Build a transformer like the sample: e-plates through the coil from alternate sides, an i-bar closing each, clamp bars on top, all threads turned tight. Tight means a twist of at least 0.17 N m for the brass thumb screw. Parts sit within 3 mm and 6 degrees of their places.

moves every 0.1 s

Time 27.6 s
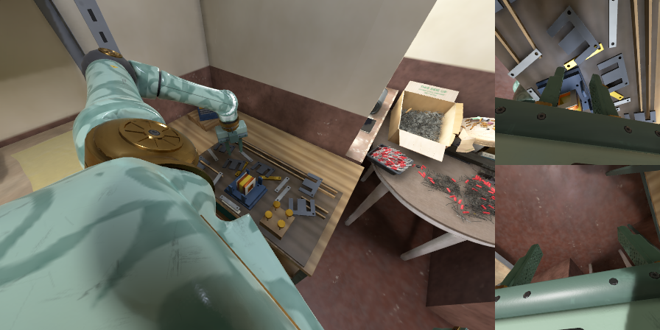C548 R592616233501600500449500586110e601563161 L485623383509600500597491522037e425534349 E560548

L493524516500538499500
L494530513500532499500
L495532510500526499500
L496528507500519499500
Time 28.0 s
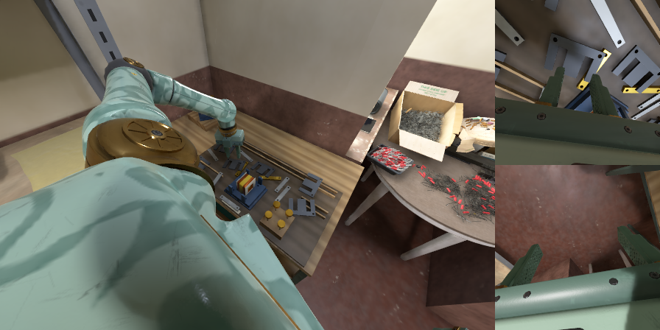C548 R592616233501600500449500586110e601563161 L483634388510599495598489481037e431539353 E560548

L497520504501512499500
L498512502501507500500
hold
hold
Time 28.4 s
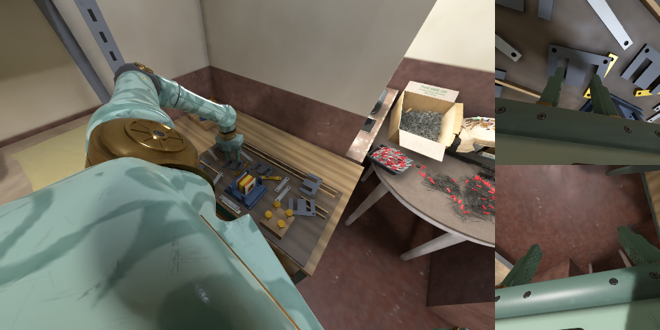C548 R592616233501600500449500586110e601563161 L482640389510599494594489469037e434542354 E560548

hold
hold
L500503500
L501507500
L501512499
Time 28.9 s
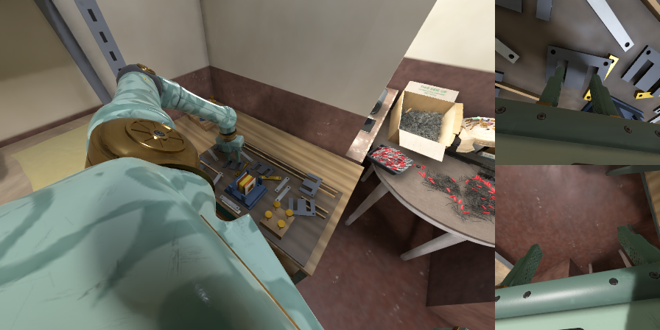C548 R592616233501600500449500586110e601563161 L482643389510599495594489469037e434543355 E560548

L501514499
L501512499
L500509499
hold
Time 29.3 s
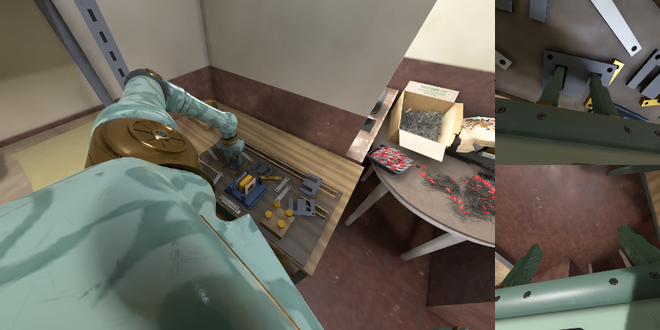C548 R592616233501600500449500586110e601563161 L483647389510599495594489469037e437545356 E560548

L500501500500500500462
hold
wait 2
L500499499500499500500
L500495497500496500500
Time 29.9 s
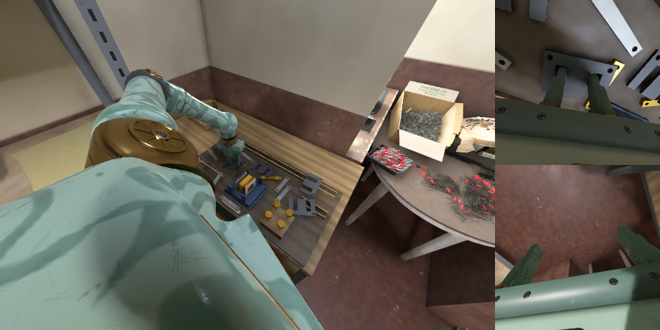C548 R592616233501600500449500586110e601563161 L483648389510599495594489469031e437546356 E560548

L499488494501491500500
L498479489501482501500
L497472483500474502500
L497469478500467503500
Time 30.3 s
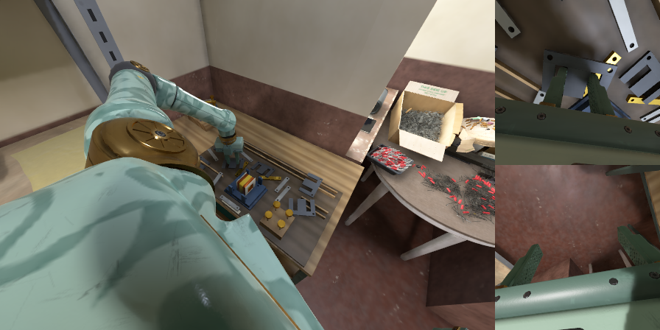C548 R592616233501600500449500586110e601563161 L482640384509600498599491495031e431540353 E560548

L497470475500462503500
L497477474499460503500e485489491
L496486474498460504500e489495493
L496498476498464503500
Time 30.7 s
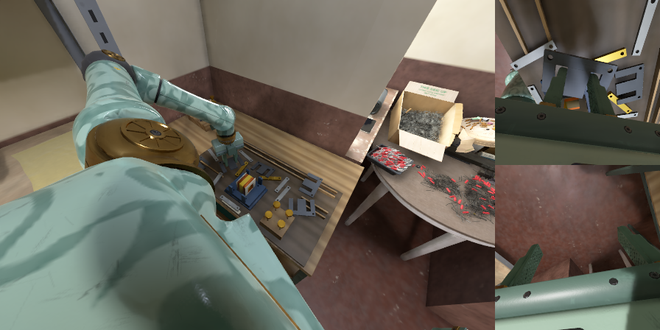C548 R593616233501600500449500586110e601563161 L481631374504600501589495546031e424535349 E560548

L497509480498470502500
L498517486499480502500
L500521491499488501500
L500519495499494501500
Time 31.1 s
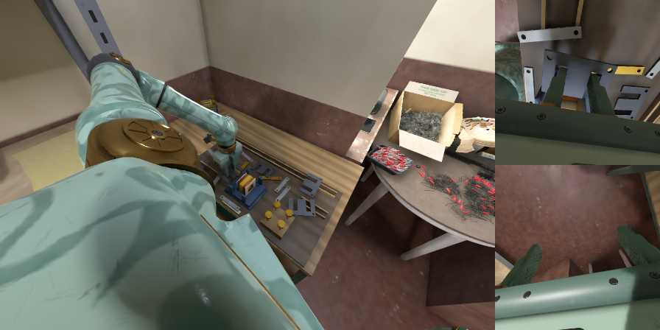C548 R593617233501600500449500586110e601563161 L480636367500600500565500576031e426537350 E560548

L500513498
L499506500
hold
hold
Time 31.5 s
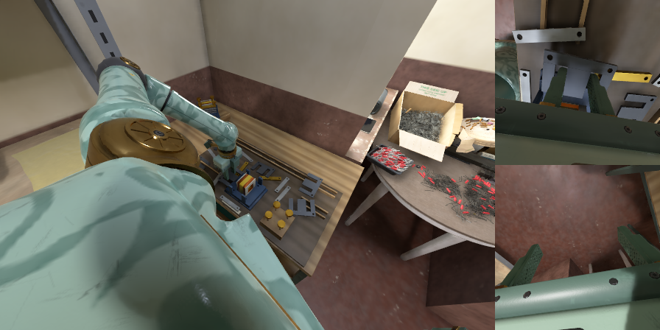C548 R593617233501600500449500586110e601563161 L480641366500600500562501578031e428538351 E560548

L500498499
hold
L502500498500500499500
L504501497
L504502497
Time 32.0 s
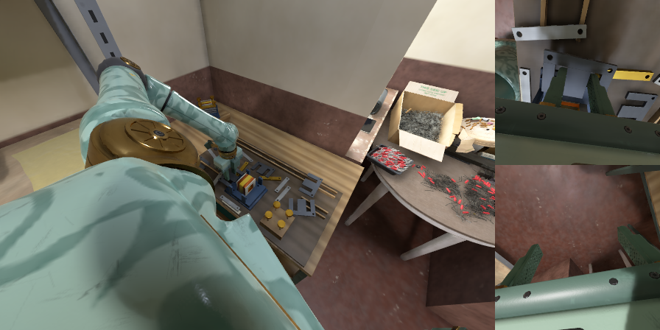C548 R593617233501600500449500586110e601563161 L481642365500600500562500578031e428539352 E560548

L504502497
L504501497
L504500496
L504500496
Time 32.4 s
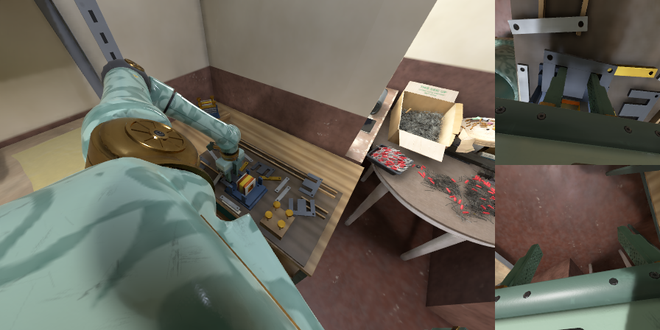C548 R593617233501600500449500586110e601563161 L482642364500600500562500578031e430540352 E560548

L504500496
L504500496
L504500497
L504500497
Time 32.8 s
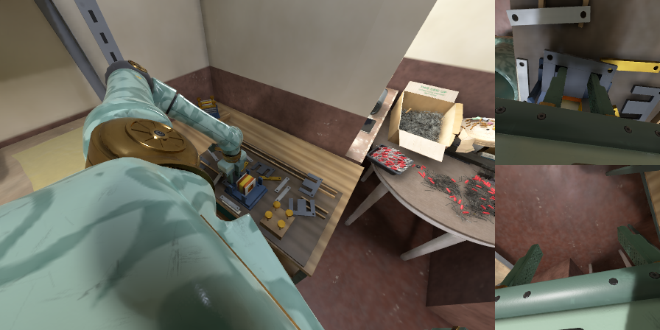C548 R593617233501600500449500586110e601563161 L484643363500600500562500578031e431541353 E560548

L504500496
L504500496
L504500496
L505499496
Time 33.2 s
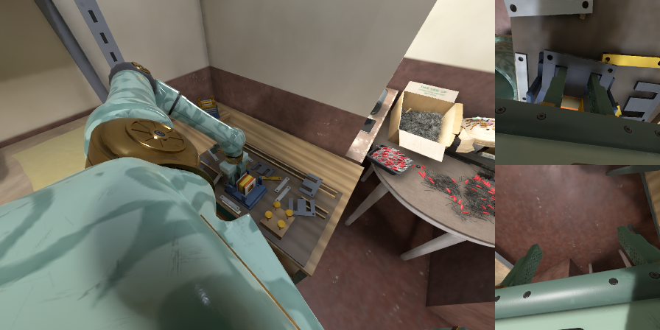C548 R593617233501600500449500586110e601563161 L486643361500600500562500578031e432542353 E560548

L505499496
L504499496
L504499496
L504499496
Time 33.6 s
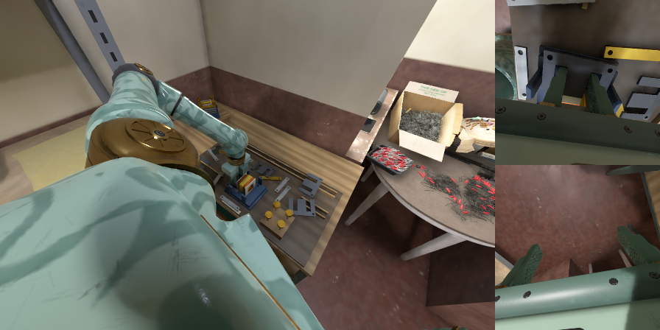C548 R593617233501600500449500586110e601563161 L488643360500600500562500578031e433542354 E560548

L505499497
L504499497
L503498498
hold
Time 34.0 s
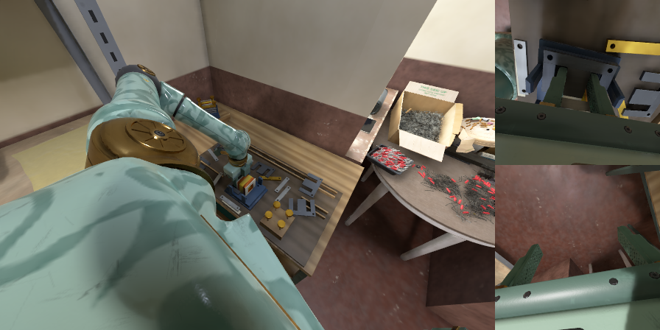C548 R593617233501600500449500586110e601563161 L490643358500600500562500578031e434543354 E560548

L500499500
hold
hold
L500499500501500500510
L500500500501500500506
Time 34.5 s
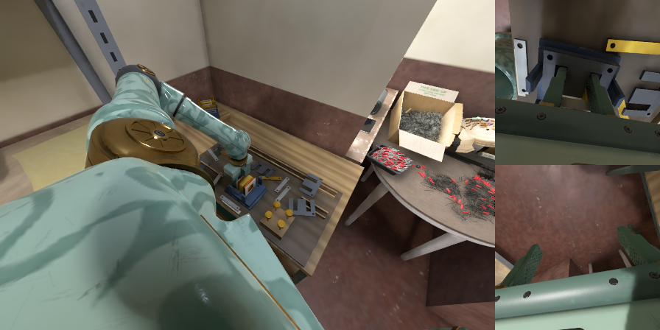C548 R593617233501600500449500586110e601563161 L490643358500600500562500578032e434543354 E560548

hold
hold
hold
L500496500
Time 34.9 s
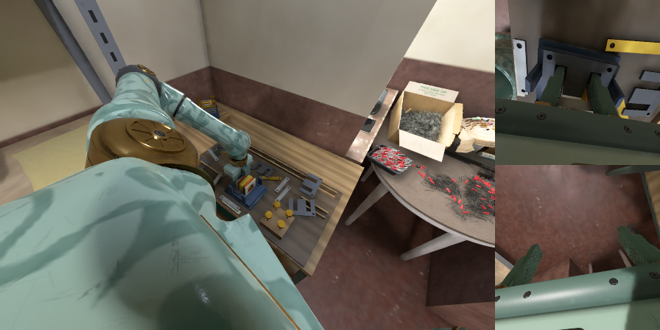C548 R593617233501600500449500586110e601563161 L490643358500600500562500578037e434543354 E560548

L500491500
L497491501
L493496504499500499500
L488499509
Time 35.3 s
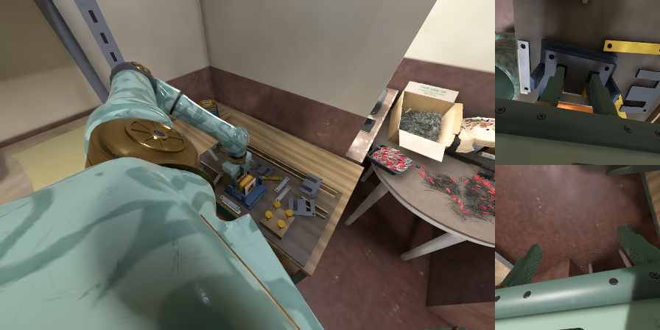C548 R593617233501600500449500586110e601563161 L489641359501600500562499578037e432541354 E560548

L482500514499499499500
L483500513
L487499510
L492503505
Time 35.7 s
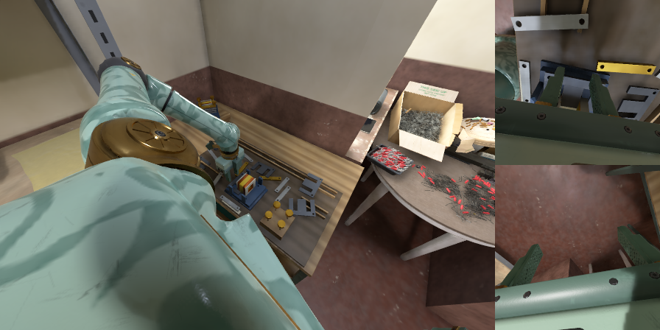C548 R593617233501600500449500586110e601563161 L482641364502600499562500579037e428538352 E560548

L496508502
L501508500
L503504498
L505500495
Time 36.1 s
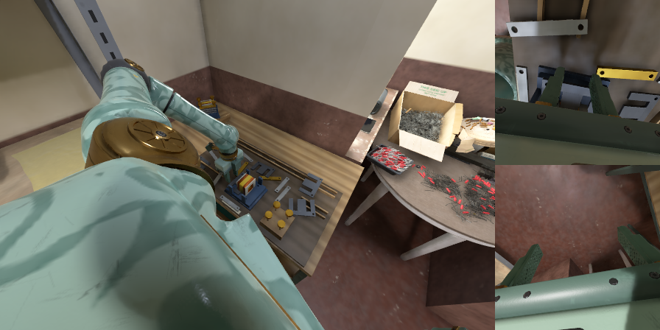C548 R593617233501600500449500586110e601563161 L482644365502600499562500579037e429540352 E560548

L507499493
L509499493
L510500492
L509500493
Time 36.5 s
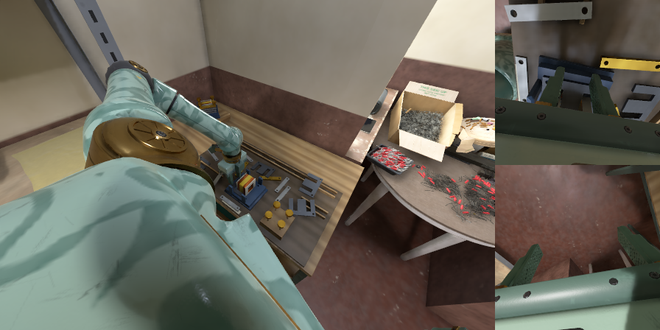C548 R593617233501600500449500586110e601563161 L485643362502600499562499579037e431541353 E560548

L506500495
hold
L501499499
hold
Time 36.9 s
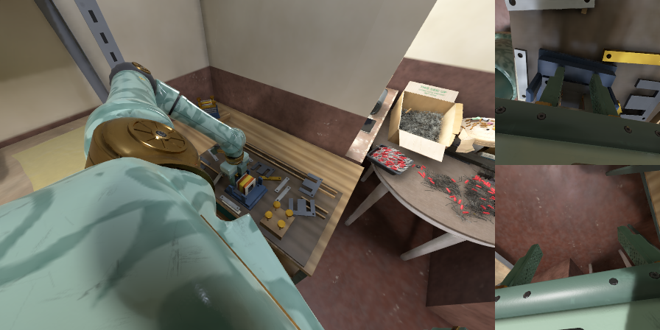C548 R593617233501600500449500586110e601563161 L487643361502600499562500579037e432542353 E560548

hold
hold
hold
L498495501
L497489502
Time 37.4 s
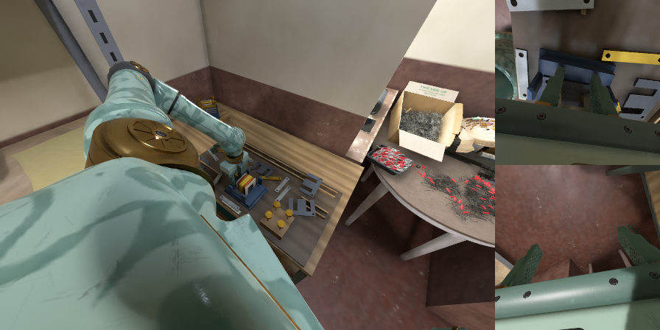C548 R593617233501600500449500586110e601563161 L486642361502600499562500579037e431541353 E560548

L497481502
L498475502
L504472499
L513473496500500500540
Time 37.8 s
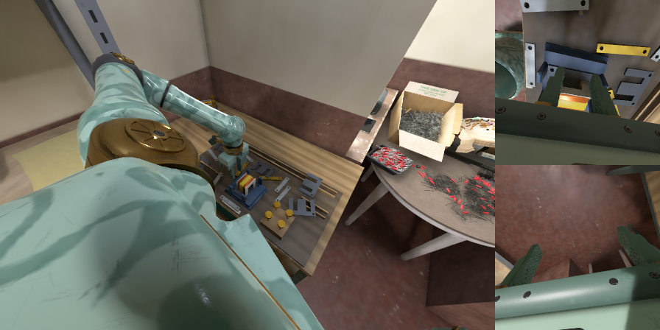C548 R593617233501600500449500586110e601563161 L488631361502600499562499579038e427537351 E560548

L527479492500501501540
L540487488500501501540
L550494484501501501525
L557498482502501501500
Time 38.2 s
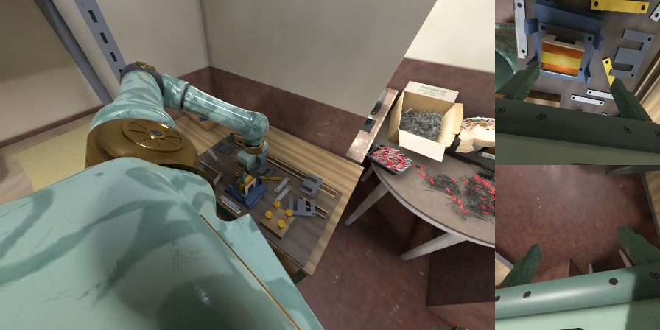C548 R593617233501600500449500586110e601563161 L506626355501600500563499578102e436542356 E560548

L561499481502501501500e556526516
L558501481501501502500e559521512
L553507483501501501500
L544516486501501501500
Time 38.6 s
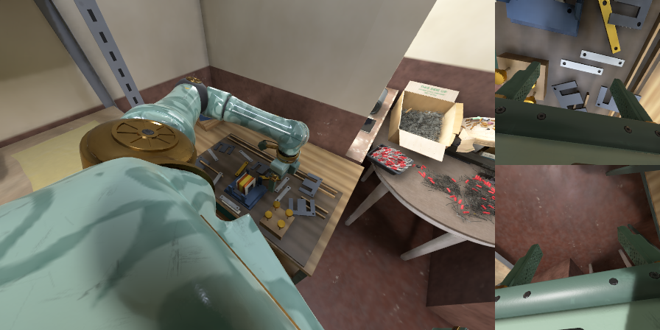C548 R592616233501600500449500586110e601563161 L530628348498600502564500577102e461552361 E560548

L530525490
L517532493
L507529497
L501521499
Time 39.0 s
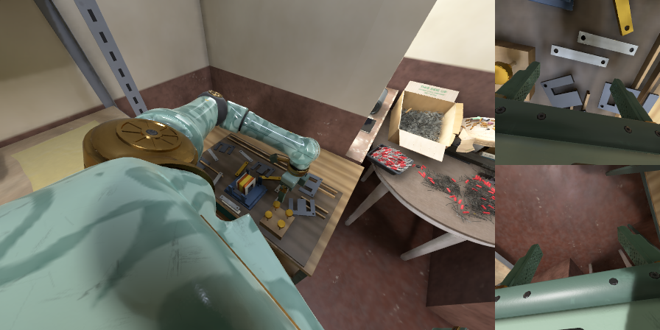C548 R592616233501600500449500586110e601563161 L538640345497600502564500577102e473560359 E560548

L499511500
hold
hold
hold
hold
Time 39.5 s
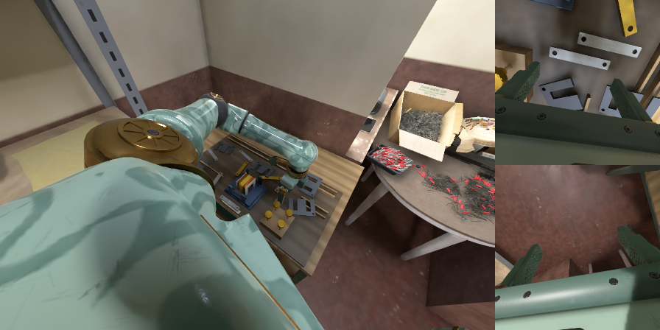C548 R592616233501600500449500586110e601563161 L538642345498600502564500577102e473562359 E560548

L499503501
L498508501
L498512501501501500500
L499515501
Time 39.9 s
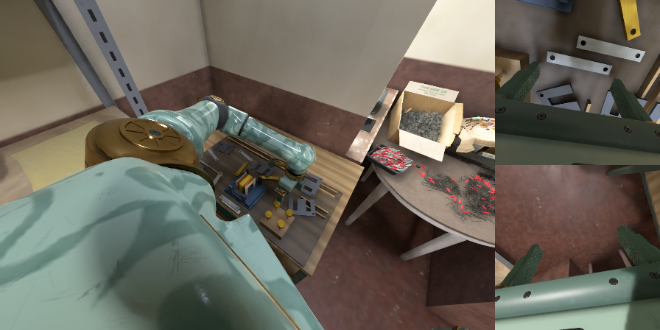C548 R592616233501600500449500586110e601563161 L537646346498600503565499576102e473563358 E560548

L499513500
L499509500500500500500
L499505500
L500501500
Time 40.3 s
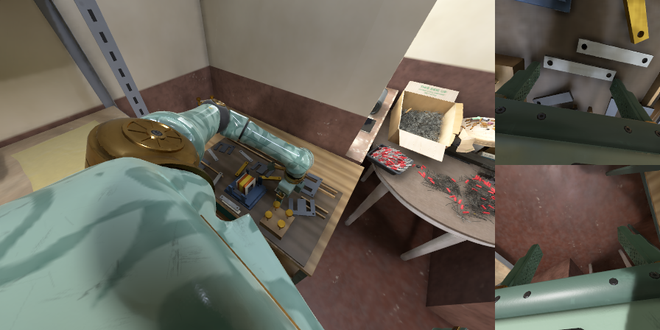C548 R592616233501600500449500586110e601563161 L537650346497600503565499576102e474565357 E560548

hold
L500499500500500500460
L500499500500500500460
L499500500500500500460
L499500500500500500490
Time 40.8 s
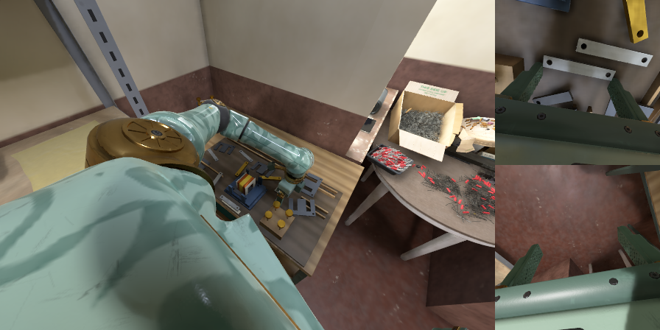C548 R592616233501600500449500586110e601563161 L537650346498600503565499576095e474565357 E560548

L499499499500500500490
L500495499500500500490
L500488500
L500479500
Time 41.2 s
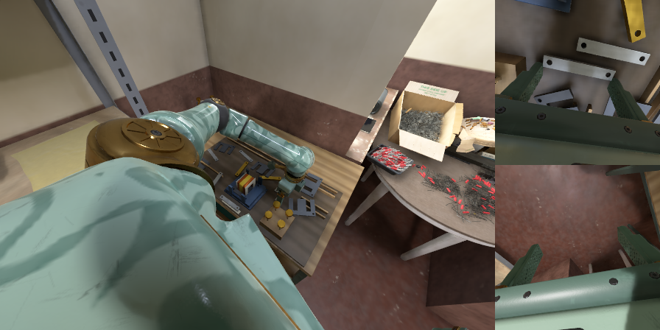C548 R592616233501600500449500586110e601563161 L537648346498600503565499576095e473564358 E560548

L499472500
L493469499
L484471497500499501500
L470482495
